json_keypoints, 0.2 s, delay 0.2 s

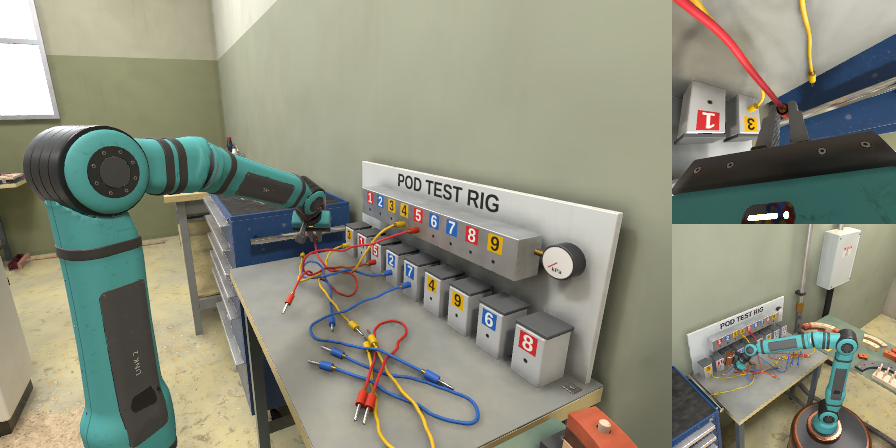R 694 238 106, 51 42 -75, -63 78 1, 13. Camera -60 -607 479, 68 68 -28, 70 -71 -2
{"arm": {"points": [633.2, 187.6, 196.2, 705.0, 225.0, 106.0, 683.9, 251.1, 106.3]}}

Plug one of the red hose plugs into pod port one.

{"arm": {"points": [635.1, 187.8, 185.1, 715.3, 205.3, 97.0, 708.8, 224.2, 97.0]}}
